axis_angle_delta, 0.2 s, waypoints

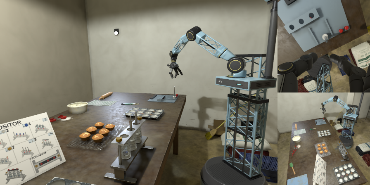R 232 -770 300, -3 -1 -100, -94 -33 3, 30, tips 0 -28 175, 30 123 159, 0 25 178, -30 124 157. Base. Camera 1418 1219 566, -33 -92 -20, -94 34 -3

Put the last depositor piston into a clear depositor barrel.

position: -0.7 -0.4 -3.0; rotation: 0.48 -0.88 0.05 0.7; gripper: 3.0; thumb: 0.0 0.0 0.0; index: 0.0 0.2 -0.2; middle: 0.0 0.0 0.0; ring: 0.0 0.0 0.0
base: 0.0 0.0 0.0
